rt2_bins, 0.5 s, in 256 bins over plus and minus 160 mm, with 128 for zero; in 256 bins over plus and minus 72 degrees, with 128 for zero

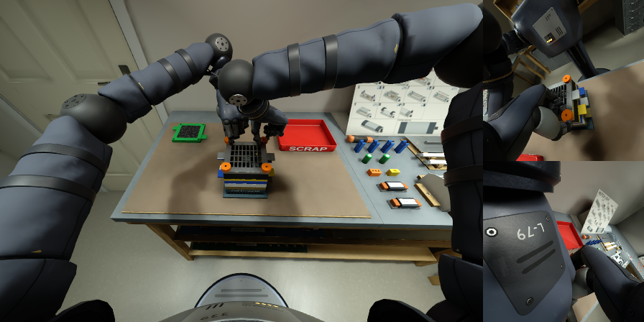R 499 -66 153, 0 0 -100, 65 -76 1, 10, tips 16 31 124, 16 67 126, 6 43 70, -9 40 62, -20 39 56. L 503 35 154, 0 0 -100, 94 34 0, 10, tips 15 -29 124, 16 -64 125, 6 -44 73, -10 -40 65, -21 -39 58. Base. Head 0 48. Camera 130 0 466, 67 0 -74, 0 -100 0

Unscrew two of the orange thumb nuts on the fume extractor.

0 128 128 129 128 128 219 255 128 131 126 128 125 127 128 128 124 127 129 127 127 129 125 128 128 128 128 128 219 255 128 126 127 129 131 127 128 128 124 128 128 125 128 128 126 128 128 128 128 128
